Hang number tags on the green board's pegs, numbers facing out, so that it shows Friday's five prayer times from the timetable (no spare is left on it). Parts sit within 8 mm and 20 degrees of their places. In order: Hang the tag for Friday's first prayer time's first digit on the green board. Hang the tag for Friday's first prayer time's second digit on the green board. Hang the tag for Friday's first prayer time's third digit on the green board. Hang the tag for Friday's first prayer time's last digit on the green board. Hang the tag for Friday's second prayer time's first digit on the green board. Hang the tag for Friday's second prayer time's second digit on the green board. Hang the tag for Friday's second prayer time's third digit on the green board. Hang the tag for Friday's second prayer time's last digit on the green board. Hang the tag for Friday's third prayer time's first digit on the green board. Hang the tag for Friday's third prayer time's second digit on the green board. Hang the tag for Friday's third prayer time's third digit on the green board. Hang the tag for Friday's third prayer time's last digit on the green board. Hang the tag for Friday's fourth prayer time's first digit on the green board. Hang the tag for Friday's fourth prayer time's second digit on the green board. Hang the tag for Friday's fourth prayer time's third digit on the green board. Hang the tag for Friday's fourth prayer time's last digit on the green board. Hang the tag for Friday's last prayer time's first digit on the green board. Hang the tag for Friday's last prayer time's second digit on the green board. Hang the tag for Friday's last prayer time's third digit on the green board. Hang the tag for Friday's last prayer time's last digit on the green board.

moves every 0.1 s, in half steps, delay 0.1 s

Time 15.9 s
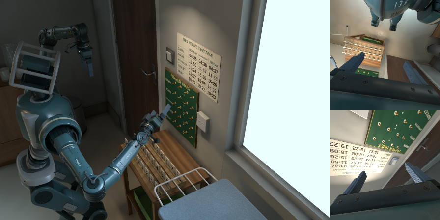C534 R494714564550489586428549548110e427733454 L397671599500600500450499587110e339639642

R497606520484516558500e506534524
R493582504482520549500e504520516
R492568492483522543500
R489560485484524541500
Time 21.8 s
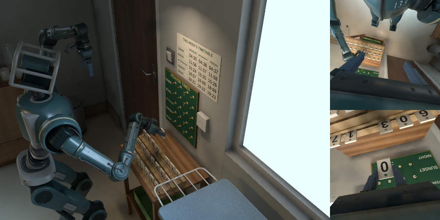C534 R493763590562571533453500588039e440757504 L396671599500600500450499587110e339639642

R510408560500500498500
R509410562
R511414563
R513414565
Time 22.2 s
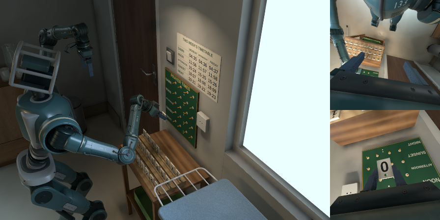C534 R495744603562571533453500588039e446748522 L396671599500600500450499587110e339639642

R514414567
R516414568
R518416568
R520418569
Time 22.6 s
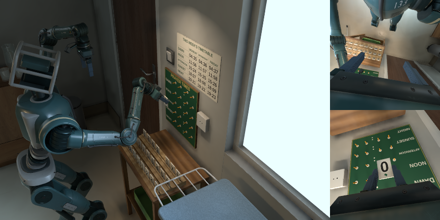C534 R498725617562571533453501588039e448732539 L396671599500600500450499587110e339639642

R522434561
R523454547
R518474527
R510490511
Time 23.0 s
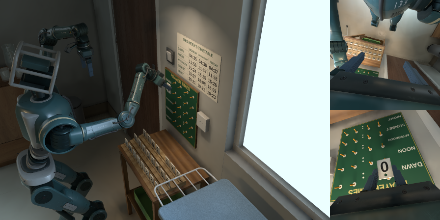C534 R502713629562571533453501588039e446716552 L396671599500600500450499587110e339639642

hold
hold
hold
hold
R513500505
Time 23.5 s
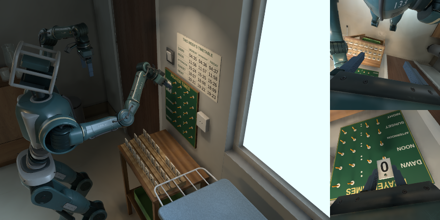C534 R503712630563571533453500588039e445714553 L396671599500600500450499587110e339639642

R526500513
R527500515
R521500514
R520500511
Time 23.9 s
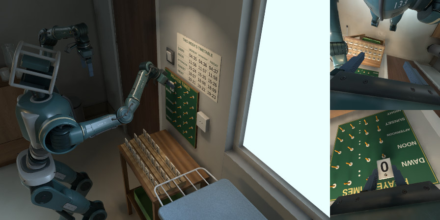C534 R507712632562571533453500588039e444710555 L397671599500600500450500587110e339639642

R520502511
R513502507
hold
hold
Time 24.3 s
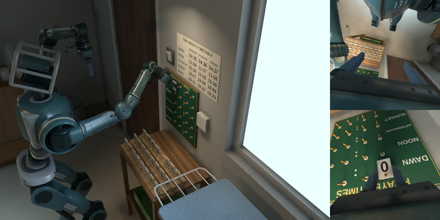C534 R511713634562571533453501588039e442706558 L396671599500600500450499587110e339639642

R502498500502502500510
R502500500502502500509
hold
hold
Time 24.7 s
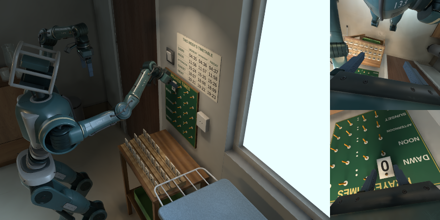C534 R511713633562571533453500588047e442706558 L396671598500600500450499587110e339639642

R497500503
R483500496
R466506479
R462530454e529572448
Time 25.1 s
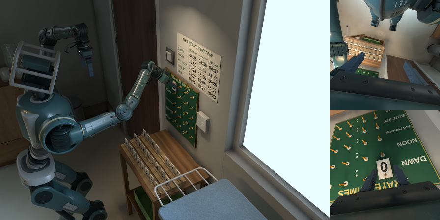C534 R508713633562571533453500588048e443708557 L396671599500600500450500587110e339639642

R465558434e532590428
R471578425
R474580423
R476580424
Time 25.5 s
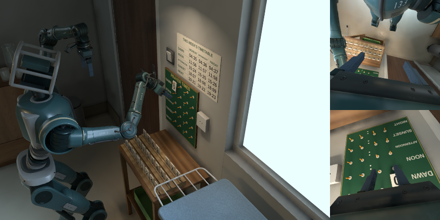C534 R501725619563570533453500588048e448726544 L397671599500600500450500587110e339639642

R477580424
R477580424
R477580424
R478582422
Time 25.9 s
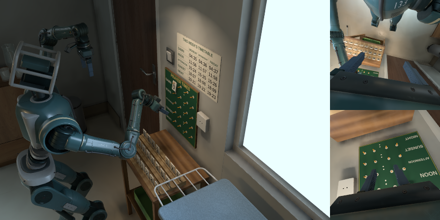C534 R496744601563570533453500588048e447746522 L396671599500600500450500587110e339639642

R479582425
R479580425
R479578427
R479580427e462526404
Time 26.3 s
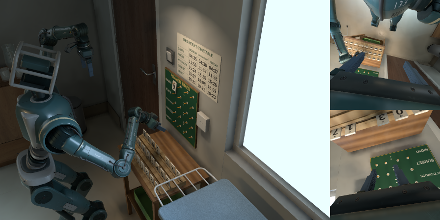C534 R492759587563571533453499588048e442755507 L396671599500600500450500587110e339639642

R481580427
R481580427
R478580429
R480580429
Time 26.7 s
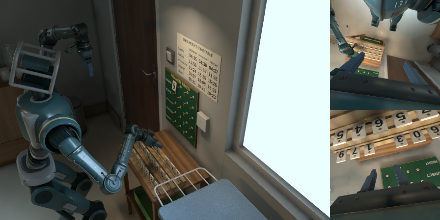C534 R487776571562571533453500588048e433760487 L396671599500600500450500587110e339639642

R482578432
R486564449
R490544465
R496524483
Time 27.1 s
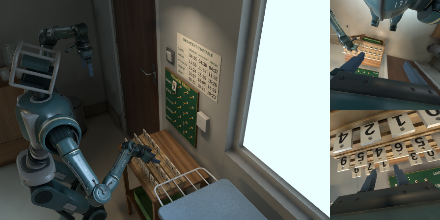C534 R483791558562571533453500588048e423759471 L396671599500600500450500587110e339639642

hold
R500502500
hold
R500504500
R500520500
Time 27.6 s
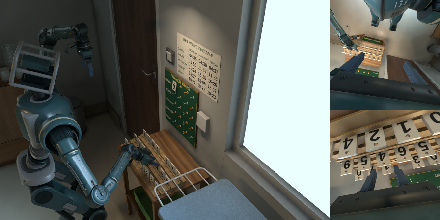C534 R483793557562571533453500588048e421759469 L396671599500600500450500587110e339639642

R502538500
R502542500
R500534498
R500520500
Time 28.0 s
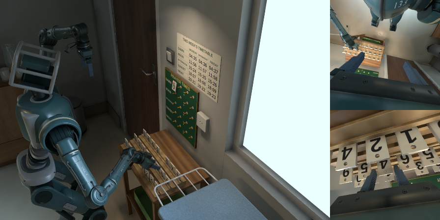C534 R483800557562571533453500588048e419761470 L396671599500600500450500587110e339639642

hold
R500500500
hold
R500500500500500500482
R500500500
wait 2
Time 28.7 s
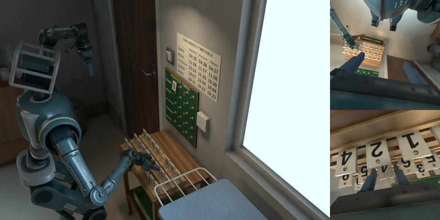C534 R483802557562571533453500588048e418762470 L396671599500600500450500587110e339639642

hold
hold
hold
hold
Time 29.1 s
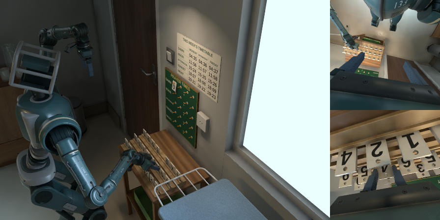C534 R483802557562571533453500588039e418762470 L396671599500600500450500587110e339639642

R500496500
R500480500
R501460502
R505432514e530482505
R510412527
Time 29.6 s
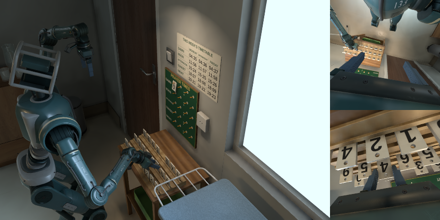C534 R484797557562571533453500588039e420761470 L396671599500600500450499587110e339639642

R515404539
R519408550
R523410557
R525412558
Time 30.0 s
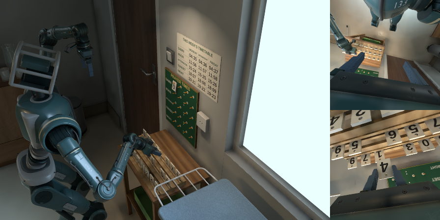C534 R487778565562571533453500588039e429759478 L396671599500600500450499587110e339639642

R524414560
R524414562
R526418562
R528418562
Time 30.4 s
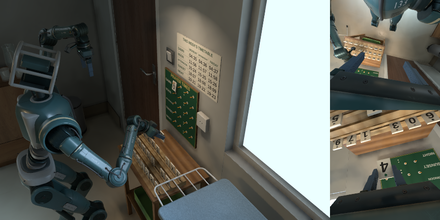C534 R492759578562571533453500588039e440755496 L396671599500600500450499587110e339639642

R527418564
R527418564
R527418564
R529420565
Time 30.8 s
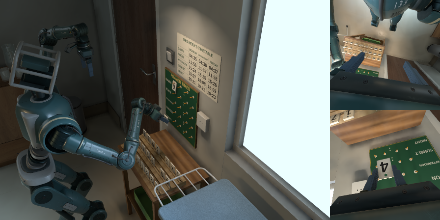C534 R498742592562571533453500588039e448746514 L396671599500600500450499587110e339639642

R531422567
R531422567
R533424568
R536430564
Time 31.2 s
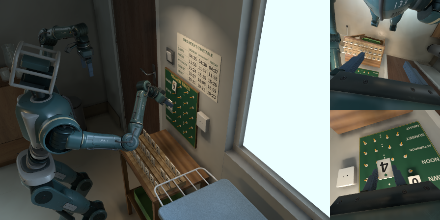C534 R505725606562571533453500588039e451731532 L397671599500600500450499587110e339639642

R533446551
R526466535
R517486516
hold
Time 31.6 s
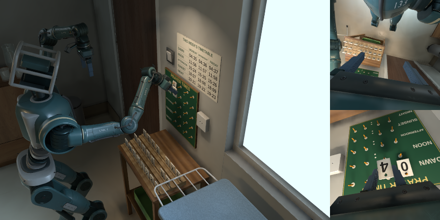C534 R511713617562571533453500588039e450716544 L396671599500600500450499587110e339639642

R502502499500500498500
hold
R502500500
R505500503
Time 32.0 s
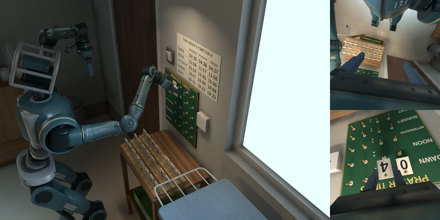C534 R512713618563570533453500588039e450716544 L396671599500600500450499587110e339639642

R511498507
R517498508
R520500511
R522502512
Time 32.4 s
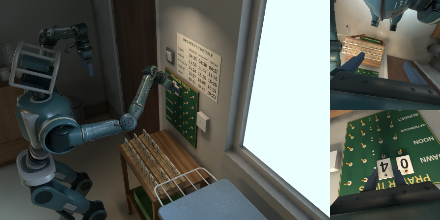C534 R514712619563571533453500588039e449714546 L396671599500600500450500587110e339639642

R520502511
R513500507
hold
hold
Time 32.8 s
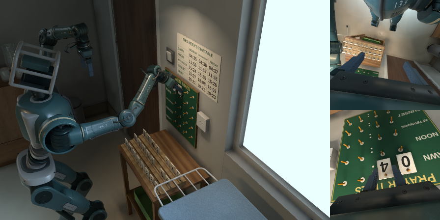C534 R518713621562571533453500588039e448711548 L396671599500600500450499587110e339639642

hold
R501500502500500500510
R501500502500500500509
hold
hold
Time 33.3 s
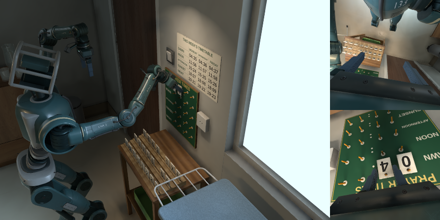C534 R518713621562571533453501588047e448710548 L396671598500600500450499587110e339639642

R490502500
R474502489
R453520482e512546468
R435548488e509564465
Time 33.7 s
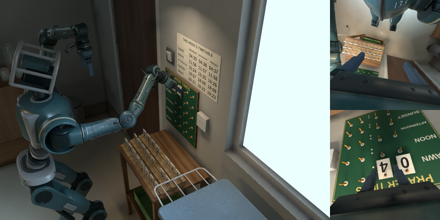C534 R515713620562571533453500588048e449713547 L397671599500600500450500587110e339639642

R424576498
R423588504
R425590504
R427588505
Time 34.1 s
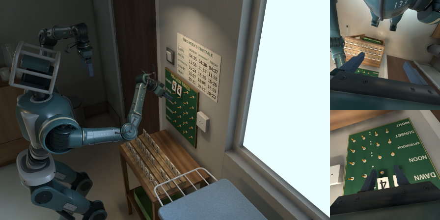C534 R500726619563571533453500588048e449729540 L397671599500600500450500587110e339639642

R427590505
R426590507
R428590507
R428590507
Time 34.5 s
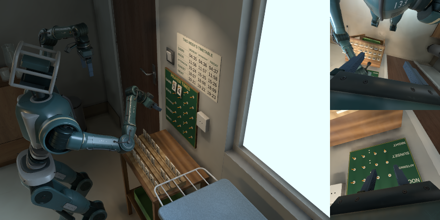C534 R484745620563571533453500588048e444744537 L396671599500600500450500587110e339639642

R429588505
R428588507e468548486
R430588508e468544488
R433588506e463544491
